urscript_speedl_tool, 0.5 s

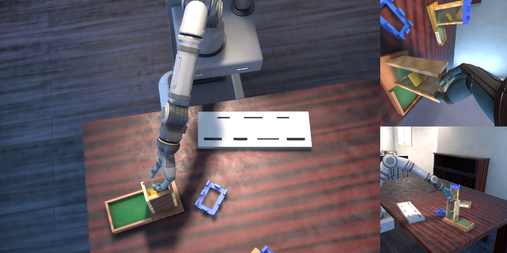R -142 1203 342, -63 74 -24, 39 4 -92, 17, tips 12 25 104, 17 54 105, 4 54 105. Base. Camera 1398, -3 92 39, 100 3 0

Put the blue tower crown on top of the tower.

speedl(in_tool([0.144, 0.049, -0.082, -0.30, 0.18, -0.39]), a=5)
rq_move(68)
set_thumb([0.000, -0.046, 0.000])
set_index([0.000, 0.046, 0.000])
set_middle([0.000, 0.048, 0.000])
set_base([0.000, 0.000, 0.000])
